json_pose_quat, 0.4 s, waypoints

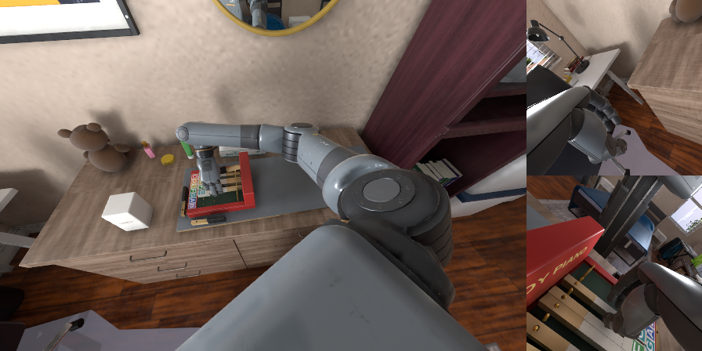R 528 -166 72, -2 2 -100, -90 43 2, 16, tips 17 30 122, 25 63 124, 6 62 125, -14 43 56. L 440 453 175, 2 -1 -100, -90 -43 -1, 23, tips 17 -27 124, 25 -67 125, 6 -67 125, -14 -68 121. Base. Head -38 52. Camera 109 -81 649, 49 -36 -79, -61 -79 -2
{"right": {"position": [0.528, -0.166, 0.072], "rotation": [0.002, 0.533, -0.846, -0.013], "gripper": 0.016, "thumb": [0.017, 0.030, 0.122], "index": [0.025, 0.063, 0.124], "middle": [0.006, 0.062, 0.125], "ring": [-0.014, 0.043, 0.056]}, "left": {"position": [0.440, 0.453, 0.175], "rotation": [0.001, 0.845, -0.535, 0.010], "gripper": 0.023, "thumb": [0.017, -0.027, 0.124], "index": [0.025, -0.067, 0.125], "middle": [0.006, -0.067, 0.125], "ring": [-0.014, -0.068, 0.121]}, "base": [0.000, 0.000, 0.000], "head": [-0.655, 0.902]}

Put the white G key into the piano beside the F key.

{"right": {"position": [0.529, -0.168, 0.084], "rotation": [0.002, 0.537, -0.843, -0.013], "gripper": 0.020, "thumb": [0.017, 0.026, 0.123], "index": [0.025, 0.063, 0.125], "middle": [0.006, 0.063, 0.125], "ring": [-0.013, 0.043, 0.057]}, "left": {"position": [0.439, 0.453, 0.175], "thumb": [0.017, -0.026, 0.124], "index": [0.026, -0.067, 0.125], "ring": [-0.015, -0.068, 0.121]}, "head": [-0.652, 0.903]}
